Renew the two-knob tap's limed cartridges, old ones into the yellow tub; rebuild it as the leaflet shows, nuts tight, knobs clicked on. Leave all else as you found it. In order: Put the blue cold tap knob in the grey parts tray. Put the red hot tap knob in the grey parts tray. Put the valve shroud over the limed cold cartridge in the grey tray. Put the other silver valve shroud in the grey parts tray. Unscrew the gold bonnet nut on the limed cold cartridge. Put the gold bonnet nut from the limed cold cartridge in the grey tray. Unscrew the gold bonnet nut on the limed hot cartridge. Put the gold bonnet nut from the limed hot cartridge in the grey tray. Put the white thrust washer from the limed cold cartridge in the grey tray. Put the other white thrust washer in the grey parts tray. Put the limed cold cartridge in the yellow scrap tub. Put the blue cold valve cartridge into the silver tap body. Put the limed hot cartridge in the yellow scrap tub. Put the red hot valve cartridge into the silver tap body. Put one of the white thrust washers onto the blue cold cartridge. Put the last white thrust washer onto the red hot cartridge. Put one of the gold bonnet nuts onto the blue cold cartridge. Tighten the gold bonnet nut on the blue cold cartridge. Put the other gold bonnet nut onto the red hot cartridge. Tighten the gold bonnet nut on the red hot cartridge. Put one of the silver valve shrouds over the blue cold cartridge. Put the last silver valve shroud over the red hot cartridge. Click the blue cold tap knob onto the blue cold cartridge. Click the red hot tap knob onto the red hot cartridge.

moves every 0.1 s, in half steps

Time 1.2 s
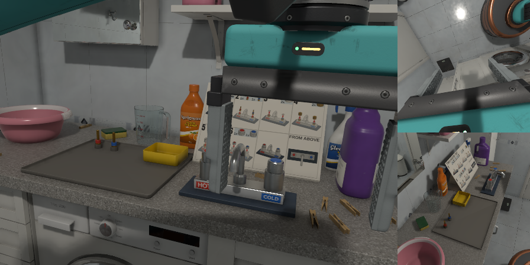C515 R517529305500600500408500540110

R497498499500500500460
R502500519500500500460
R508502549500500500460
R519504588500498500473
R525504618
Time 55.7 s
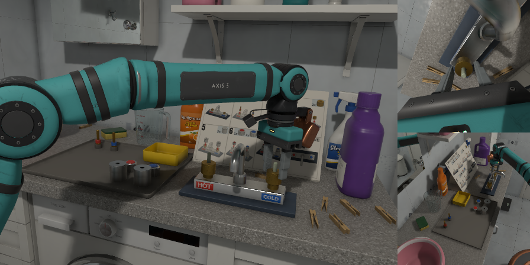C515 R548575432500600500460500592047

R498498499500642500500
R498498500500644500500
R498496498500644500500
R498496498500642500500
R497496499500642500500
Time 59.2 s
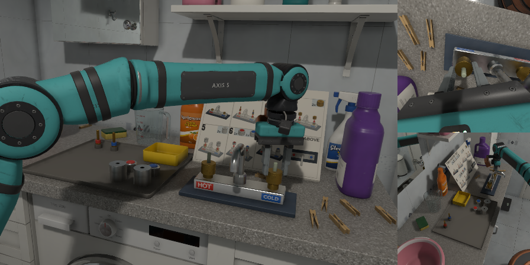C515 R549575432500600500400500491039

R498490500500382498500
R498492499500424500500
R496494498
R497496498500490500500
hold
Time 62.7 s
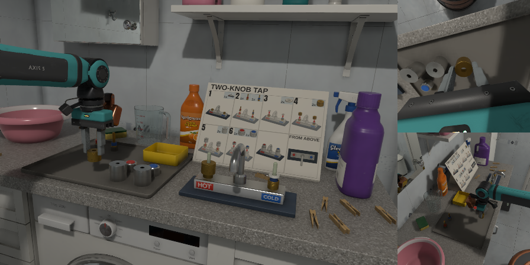C515 R422578465500600499405500532039

R498568501
R499554498
R499538498
R499520498
hold
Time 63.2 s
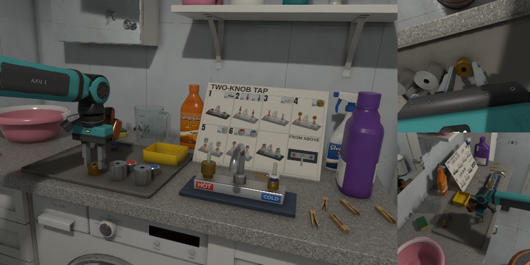C515 R422589465500600500405500532039

R499502498
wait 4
R501498497
hold
hold
R501500497500500500519
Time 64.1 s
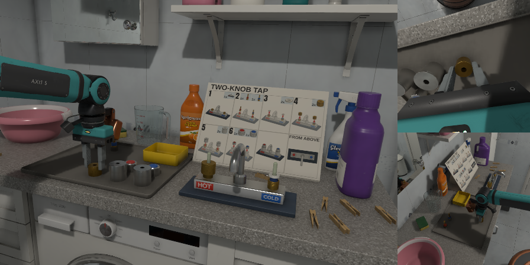C515 R422590465500600500405500532039

hold
hold
hold
R499490498
R499476498
R499460498
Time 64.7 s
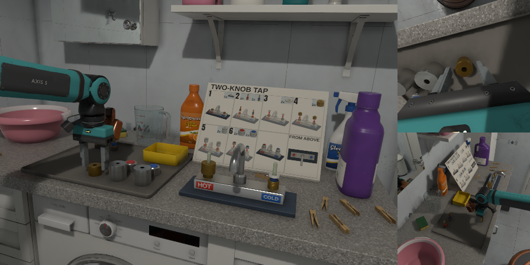C515 R423590465500600500405500532058

R499444498
R521432495500510500500
R559424487500528500500
R602428476500546500500
R633440467500556500500
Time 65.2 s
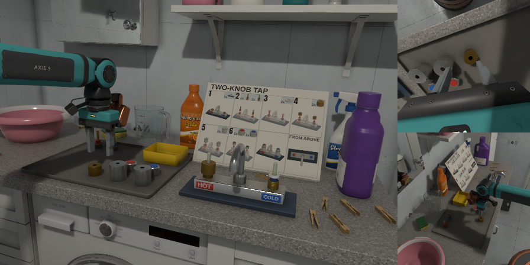C515 R430576464500600500410500543058

R650452462500558500500
R658462462499560498500
R661466462499560498500
R660468462499560498500
R660468461499560499500
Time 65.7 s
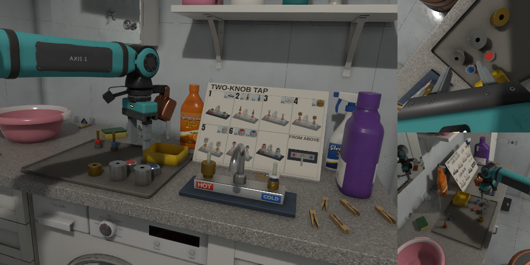C515 R461568457499600500435499576058

R660468461498560499500
R661468461500560497500
R661470461499560497500
R652484463499550497500
R638508466
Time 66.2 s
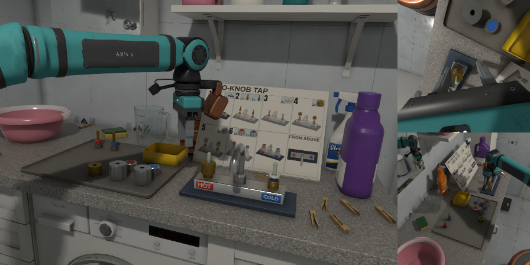C515 R493562449500600500471499596058

R604538473
R562566485
R526574494
R505568497
R499548498
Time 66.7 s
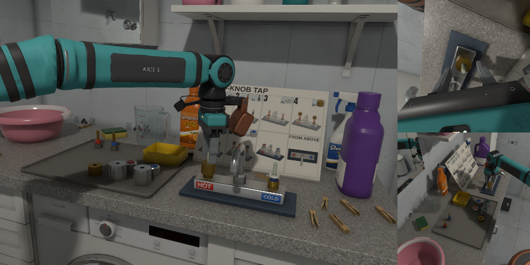C515 R507573446500600500476500597058

R499526498
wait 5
R496498499
R496496499
hold
R496496499
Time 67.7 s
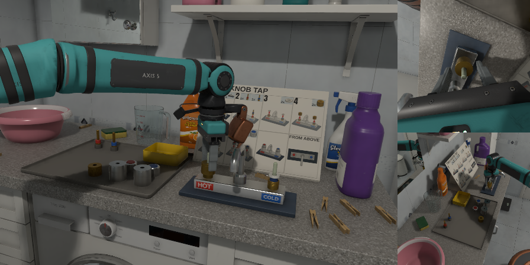C515 R507577446500600500476500597058

hold
hold
R496496499500502500472
hold
hold
hold
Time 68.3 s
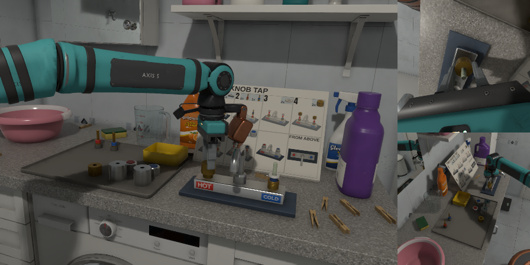C515 R507577446500600500477500597038

R498496500500476500500
R498496500500434500500
R498496500500392500500
R498496499500368500500
R498496499500360500500
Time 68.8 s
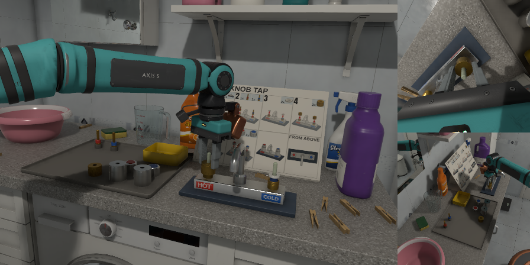C515 R507577446500600500428500569038

R498496499500360500500
R497496500500358500500
R497496499500358500500
R498496499500358500500
R498496500500358500500
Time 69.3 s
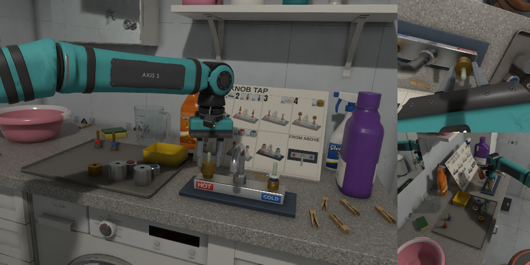C515 R507577446500600500403500477038

R498496500500358500500
R498496499500358500500
R498496499500360500500
R499496499500360500500
R497496500500358500500
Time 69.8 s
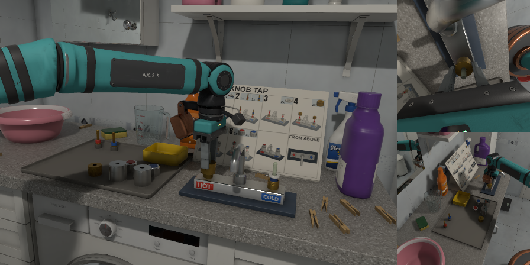C515 R507577446500600500457500410038

R497496499500358500500
R498496499500360500500
R498496500500390500500
R498496500500434500500
hold
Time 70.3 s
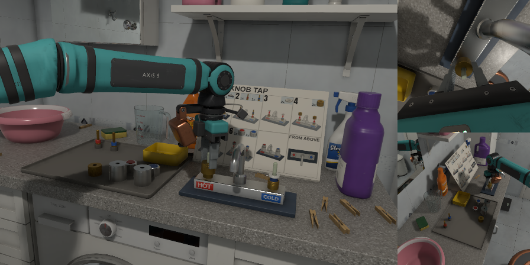C515 R507577446500600500542500409038

hold
hold
hold
R498496499500544500510
R498496499500590500509
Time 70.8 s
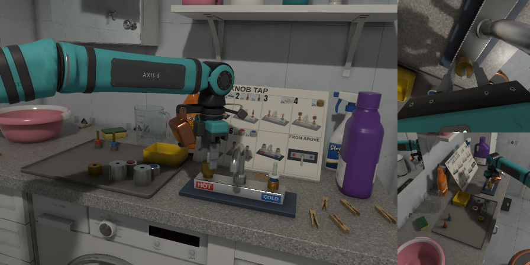C515 R507577446500600500535500406049

R498496499500626500500
R496498499500638500500
R496498498500640500500
R498498498500642500500
R497498499500642500500
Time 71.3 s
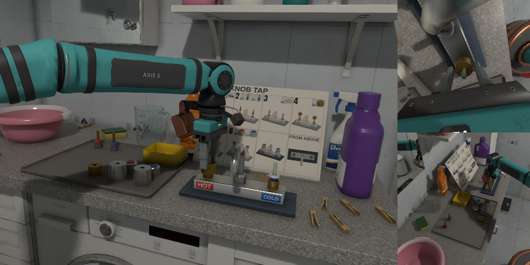C515 R507577446500600500451500413047

R497496499502642499500
R497496500502642499500
R497496498501642498500
R498498499500642500500
R498498500500642500500
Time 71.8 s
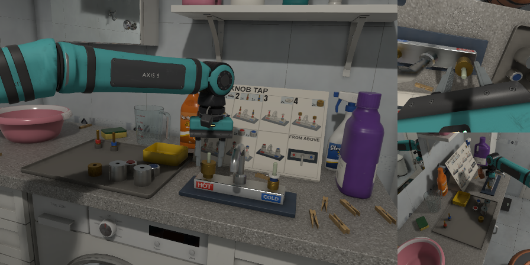C515 R507577446500600500400500505047

R498498500500640500500
R496496499500640500500
R497496499500640500500
R496496498500642500500
R497498500500628500500
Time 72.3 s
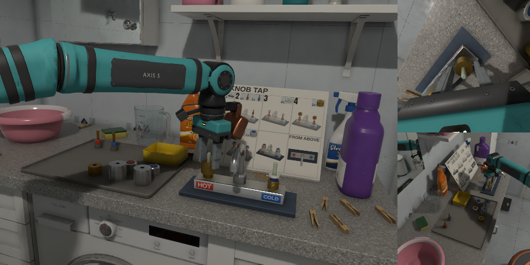C515 R507577446500600500450499586047

R497498498498588499500
R498496499498546499500
R498496499
hold
hold
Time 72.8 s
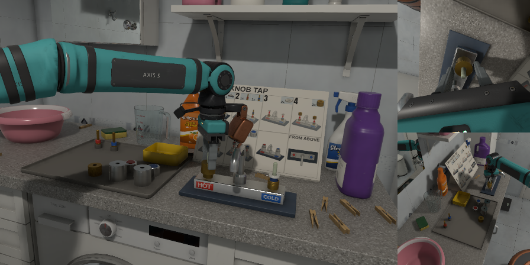C515 R507577446500600500477500597047

R496498499500454500482
R496498499500410500500
R496498499500374500500
R496496498502362501500
R497496498500360500500
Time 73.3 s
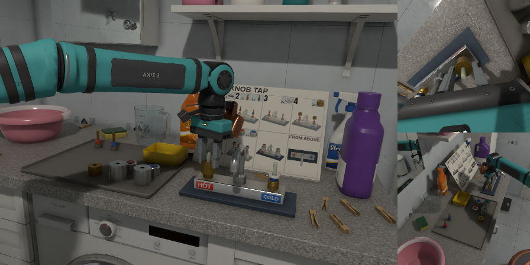C515 R507577446500600500421500562039

R496496499500358500500
R497496499500358500500
R497496499500358500500
R498496498500358500500
R498496498500358500500
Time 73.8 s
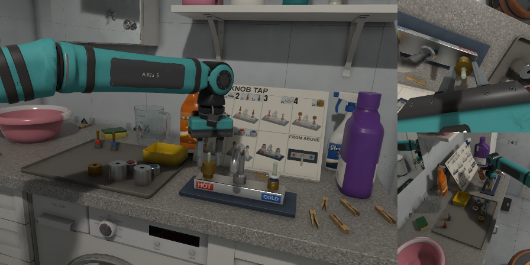C515 R507576446500600500406500467039

R498496500500358500500
R498496499500360500500
R498496499500360500500
R499496499500360500500
R499496498500358500500
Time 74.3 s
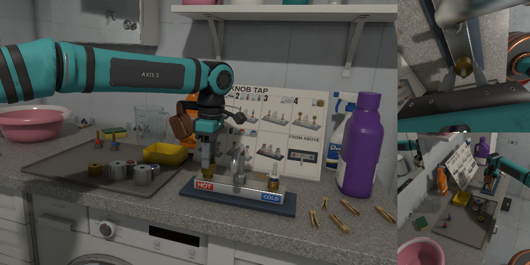C515 R507576446500600500476500403039

R497496499500358500500
R498496498500370500500
R498496500500412500500
R498498500500454500500
hold
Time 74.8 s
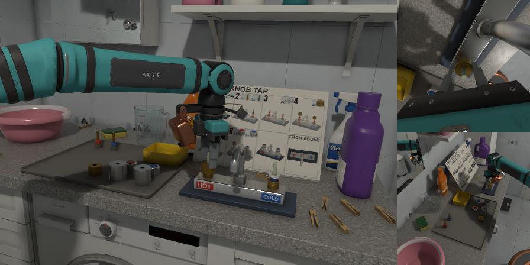C515 R507576446500600500543500410039

hold
hold
R498498499500544500510
R498498499500590500508
R498498499500626500500
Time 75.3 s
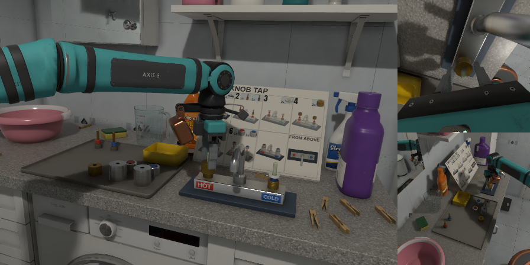C515 R507576446500600500518500402047

R498496499500638500500
R498496500500640500500
R498496498500642500500
R497498499500642500500
R496496497500642500500
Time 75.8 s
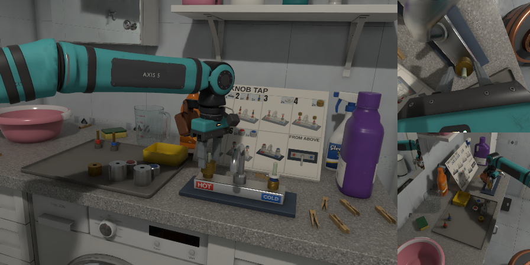C515 R507576446500600500427500431047

R497496500500642500500
R497496500500642500500
R498498499501642498500
R496498499501642498500
R496498498500640498500
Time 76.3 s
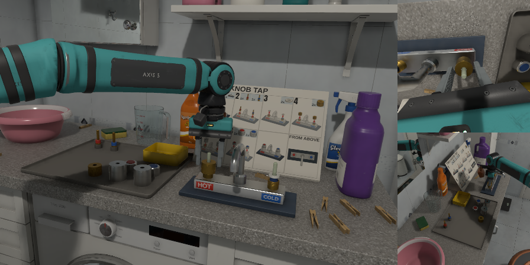C515 R507576446500600500401500515047

R496496499500640500500
R497496499500640500500
R497496499500642500500
R499498499500628500500
R498498499500588500500
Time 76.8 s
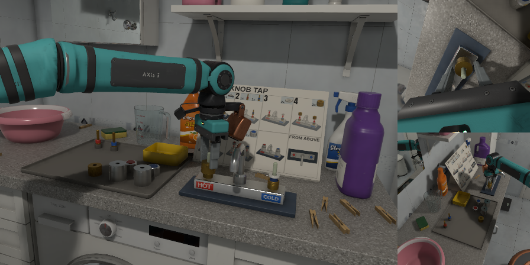C515 R507576446500600500465500594047

R498498499500546500500
hold
hold
hold
R496496499500456498483
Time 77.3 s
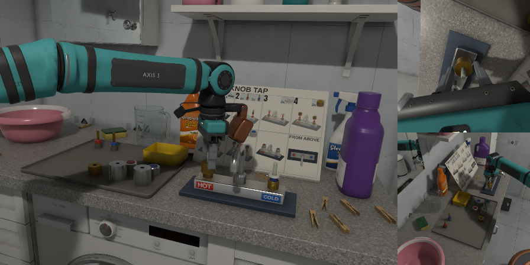C515 R507576446500600500477500597045

R496496499500410498500
R496496499501374498500
R496496498500362500500
R497496498500358500500
R496496499500358500500
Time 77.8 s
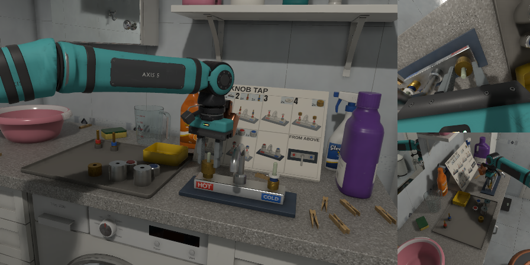C515 R507576446500600500411500545039

R497496499500358500500
R497496499500358500500
R498496498500358500500
R498496498500358500500
R499496498500360500500
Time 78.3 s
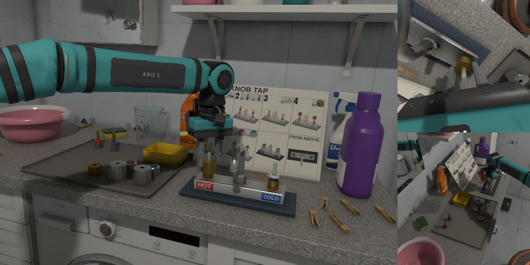C515 R507576446500600500414500449039

R498496499501360498500
R498496499501358498500
R499496499500358500500
R499496498500358500500
R497496499499358498500
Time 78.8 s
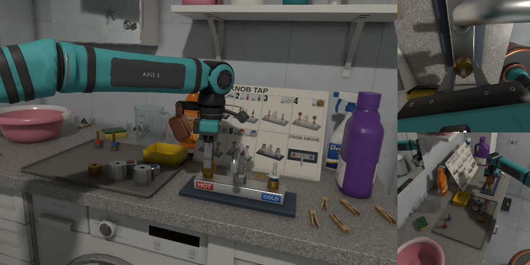C515 R507576446500600500496500400039

R498496500500372498500
R498496500500412498500
R498496500500454500500
hold
hold
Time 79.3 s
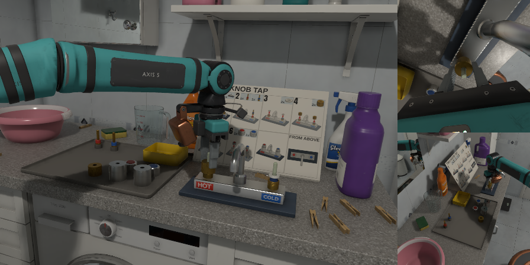C515 R507576446500600500544500410039

hold
R498496499501546498510
R498496499501590498508
R498496499500628500500
R498496499500638500500
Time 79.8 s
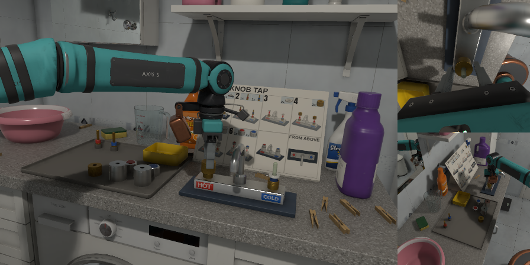C515 R507576446500600500498500400047

R498498500502640500500
R498498500502640500500
R497498499502642499500
R497496499500642500500
R496496498500642500500
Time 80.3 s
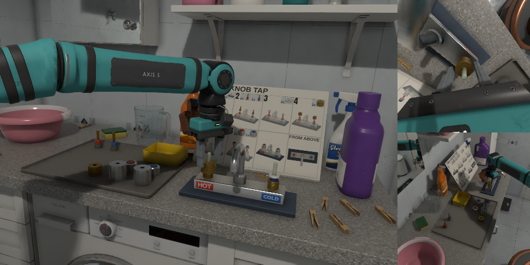C515 R507576446500600500415500447047

R497496498500642500500
R496498498500642500500
R498498499500642500500
R498498500500640500500
R498496498500640498500
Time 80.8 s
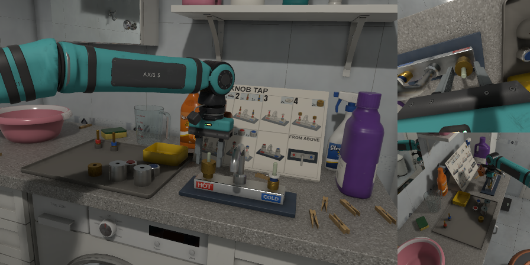C515 R507576446499600500410500543047

R497496499499640498500
R497496499499642498500
R497498500500628500500
R498498499500588500500
R496496498501546498500
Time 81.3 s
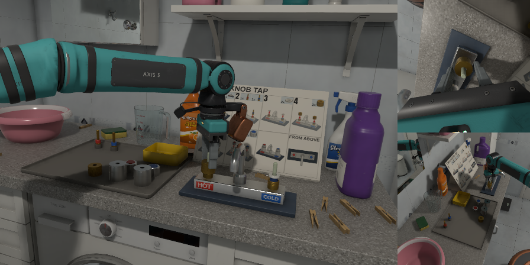C515 R507576446500600500473500596047

R496496499
hold
R498498500500500500500
R498498500500498500482
R498498500500468500500
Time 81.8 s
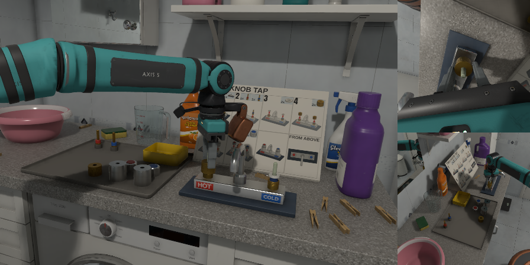C515 R507576446500600500476500597038

R496496499500424500500
R496496499500386500500
R496496499500366500500
R497496498500360500500
R497496497500358500500
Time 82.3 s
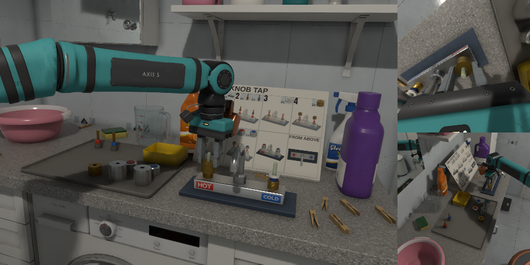C515 R507576446500600500419500559038

R497496500500358500500
R497496499500358500500
R498496498500358500500
R498496498500360500500
R498496498500360500500
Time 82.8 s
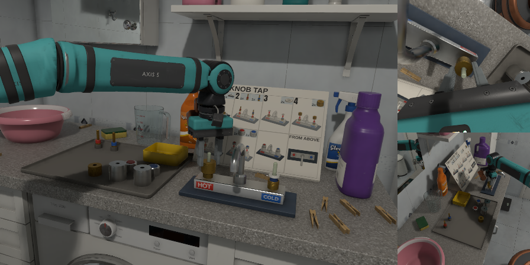C515 R507576446500600500411500454038

R498496499500358500500
R498496499500358500500
R499496499500358500500
R499496498500358500500
R499496498500358500500
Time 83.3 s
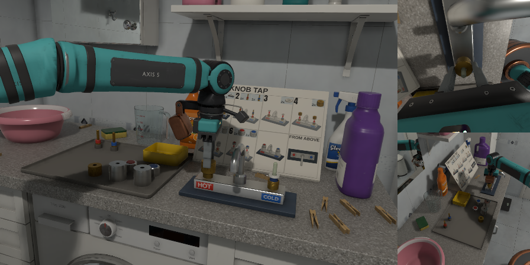C515 R507576446500600500490500400038

R500496500500364498500
R500496500500400498500
R498496500500442498500
hold
hold
